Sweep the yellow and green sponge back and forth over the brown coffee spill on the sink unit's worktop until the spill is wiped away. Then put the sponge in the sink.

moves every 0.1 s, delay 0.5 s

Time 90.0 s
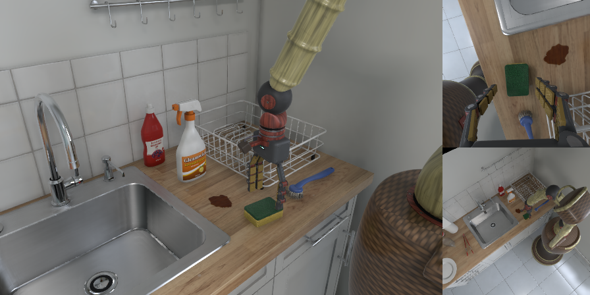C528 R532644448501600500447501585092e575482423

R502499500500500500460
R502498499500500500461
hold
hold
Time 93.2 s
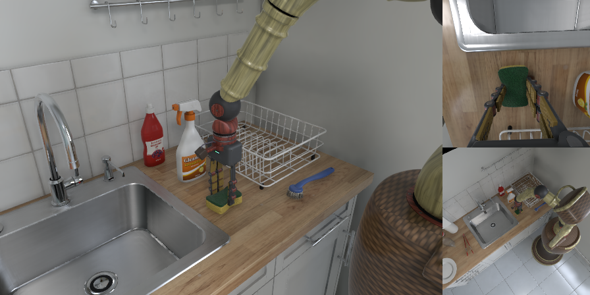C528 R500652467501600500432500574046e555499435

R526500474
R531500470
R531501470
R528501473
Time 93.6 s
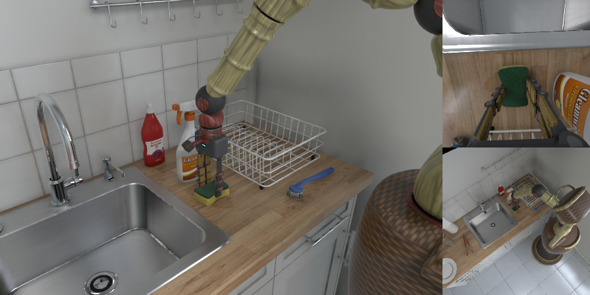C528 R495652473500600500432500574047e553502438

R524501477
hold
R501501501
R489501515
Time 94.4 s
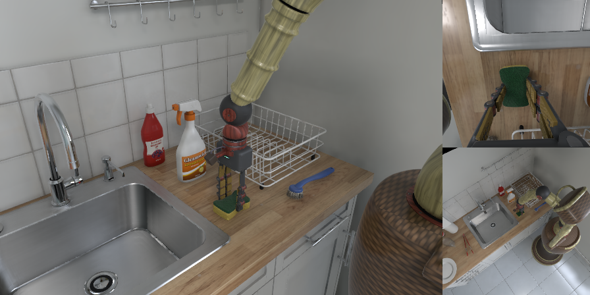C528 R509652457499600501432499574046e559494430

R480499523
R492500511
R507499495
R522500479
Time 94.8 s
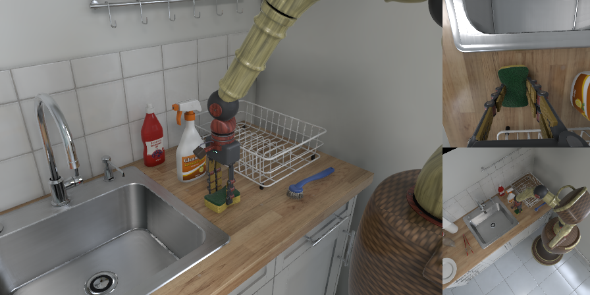C528 R500652468500600500432500574046e555499435

R532500468
R537500463
R538501462
R535501466
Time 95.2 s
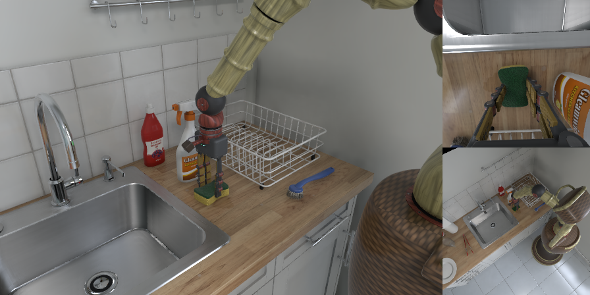C528 R495652473500600500432500574047e553502437

R530501471
R522501479
R513501489
hold
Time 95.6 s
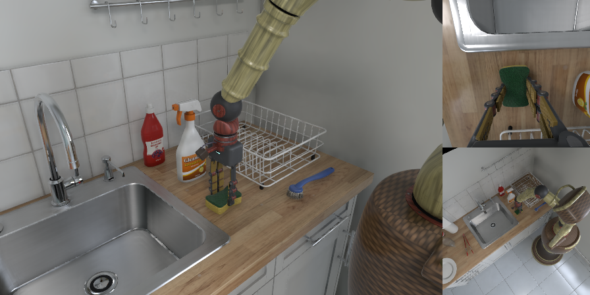C528 R507652459499600501432498574047e558495431

hold
R502490498
R498478497
R486464493499500500500
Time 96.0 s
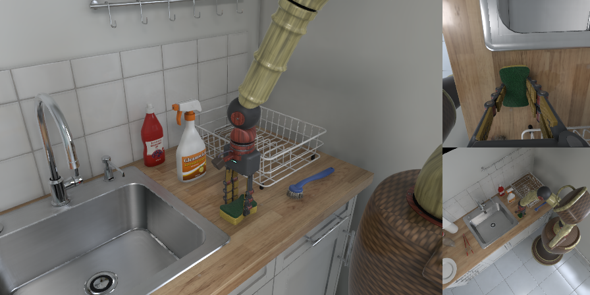C528 R515652451499600502432498574047e562492427

R471460488
R453469481
R442485477
R436497474
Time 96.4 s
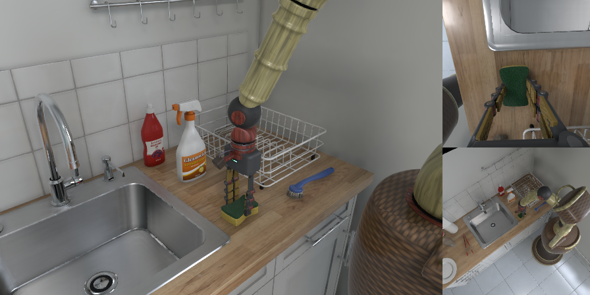C528 R514649451500600501432499574046e563490425

R435500474
R437502474
R440506474499500501500
R446521477
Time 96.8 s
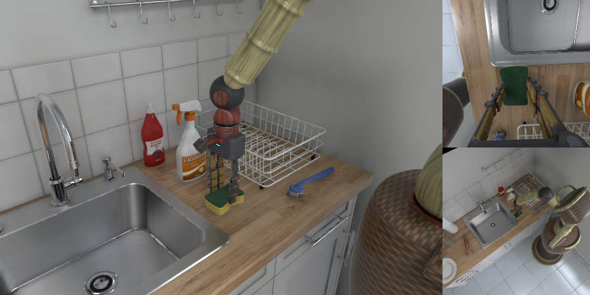C528 R497637444500600501432500574046e560487420

R453538480
R469555486
R483563492
R495566497
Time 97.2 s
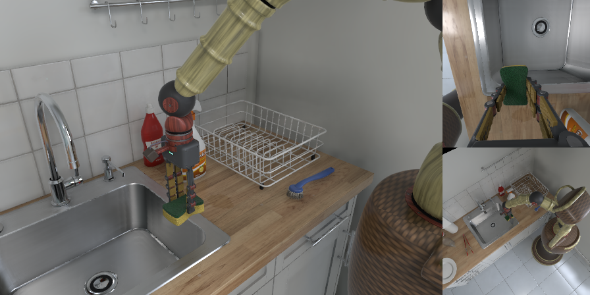C528 R471639434501600500432501574046e545497415

R500564499
R502558499
R501551499499500501500
R501541499
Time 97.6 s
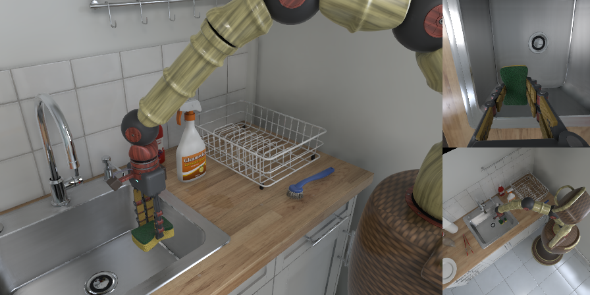C528 R456659428502600500432501573046e531517413

R501533500
R502522501
R502514500
R501505500
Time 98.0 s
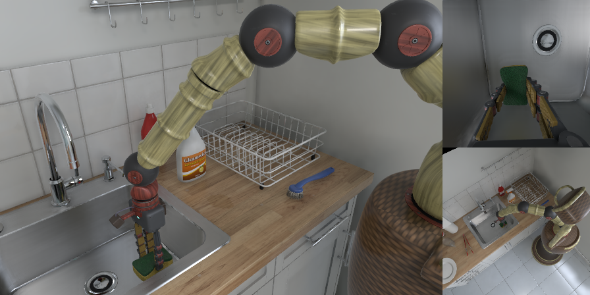C528 R455683427501600499432502573046e523535414

hold
hold
R501498500
hold
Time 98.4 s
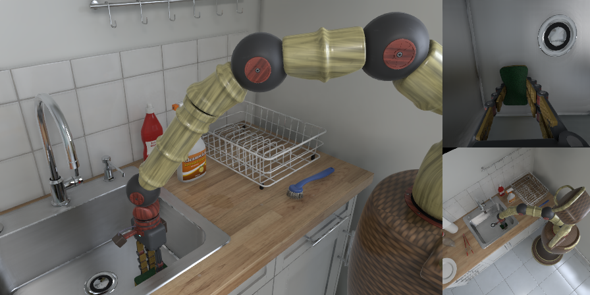C528 R455694427501600499432502573046e521543415

hold
hold
R502498500
hold
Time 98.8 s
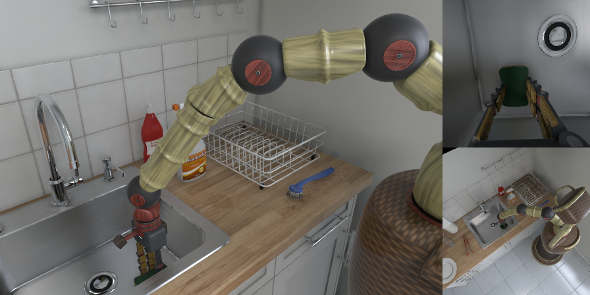C528 R455694427501600499432501574046e521544415

hold
hold
hold
R501498500500500500540
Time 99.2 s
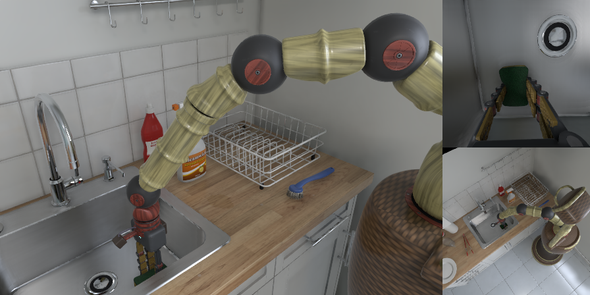C528 R454694427501600499432501573046e521544415

R501498500500500500540
R501498500500500500540
R501499500500500500540
R501499500500500501538
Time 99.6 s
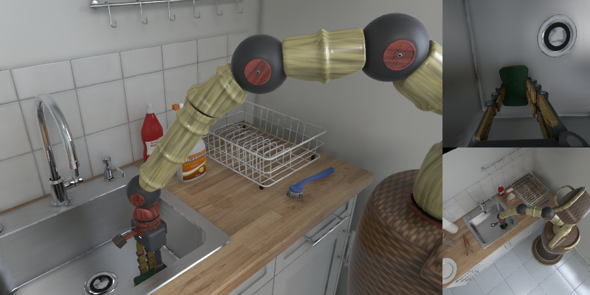C528 R455694427501600499432501573046e521544415

hold
hold
hold
hold
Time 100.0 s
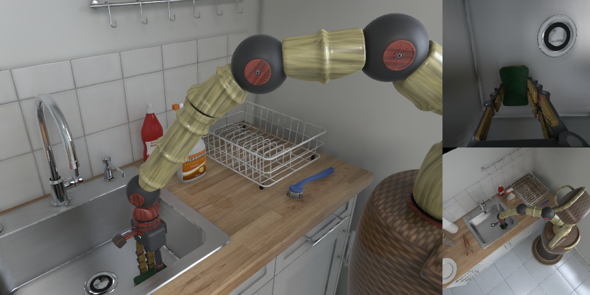C528 R455694427501600499432502574054e521544415

hold
R502493500
R503485500
R502471500
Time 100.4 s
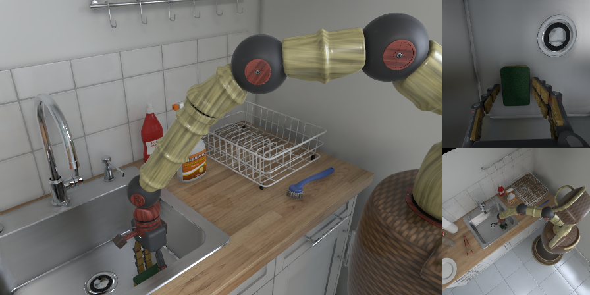C528 R454694427500600499432501573088e521544415

R502456500
R502444499
R503438498500500499500
R504437497
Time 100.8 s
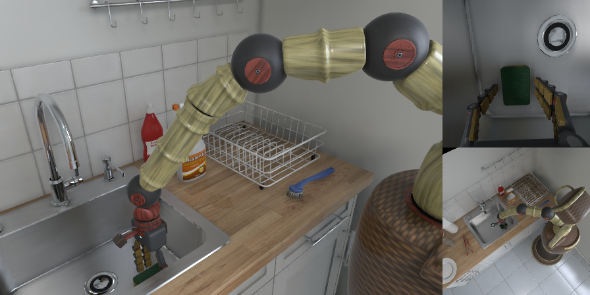C528 R455692427500600499432501573088e522542415

R505437496
R507439493
R508440491
R509448491
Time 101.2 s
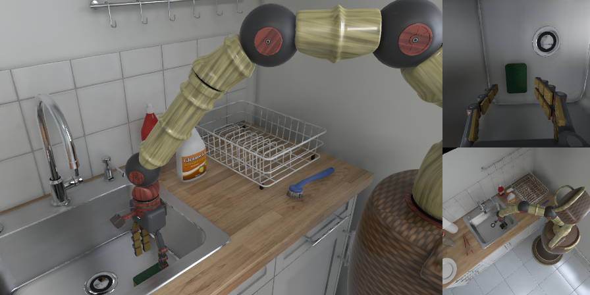C528 R455672427500600499432501574088e527526414

R508459493
R506474495
hold
hold
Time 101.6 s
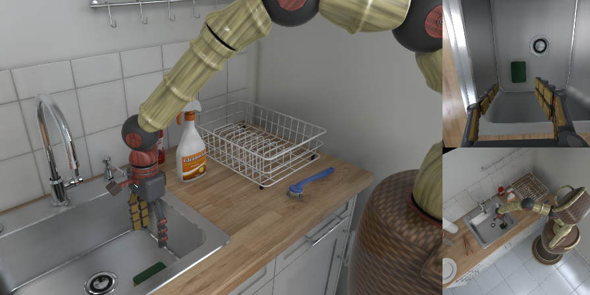C528 R457648424500600499432501574088e535508411

hold
hold
hold
hold
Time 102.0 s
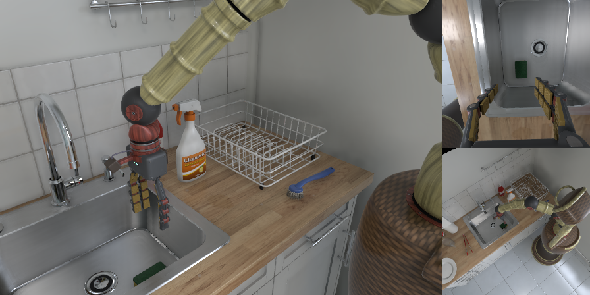C528 R459637422500600499432501574088e540501409

R502497500
R502497500
hold
hold
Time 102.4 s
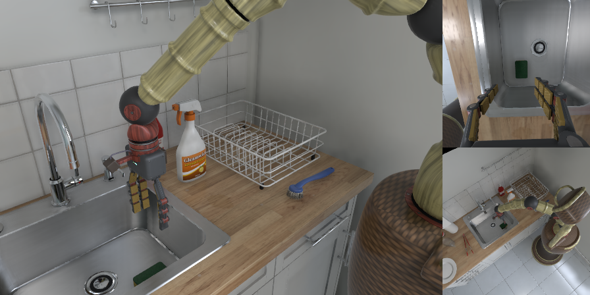C528 R459637422501600499432501574088e540501410

hold
hold
hold
hold
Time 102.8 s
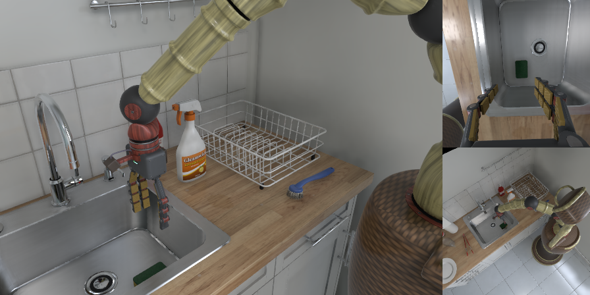C528 R459637422501600499432501574088e540501409

hold
hold
hold
hold
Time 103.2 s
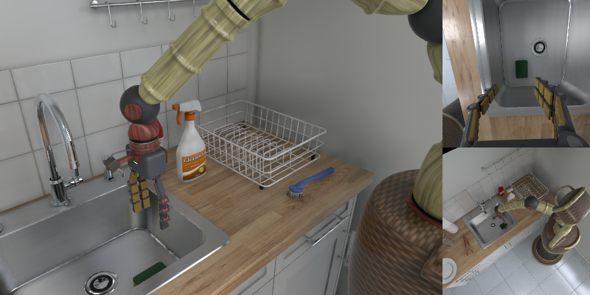C528 R459637422501600499432502574088e540501409

hold
hold
hold
hold
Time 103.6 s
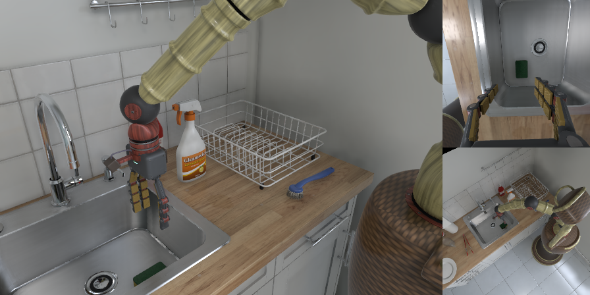C528 R459637422501600499432502574088e540501409

hold
hold
hold
hold
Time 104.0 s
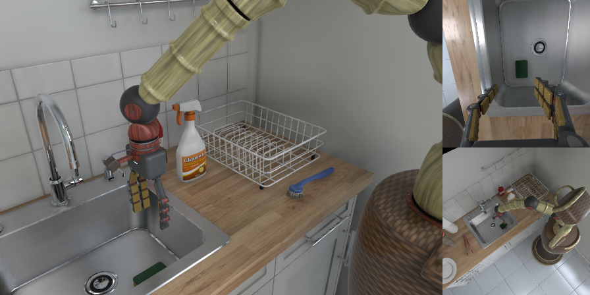C528 R459637422501600499432502574088e540501409

done
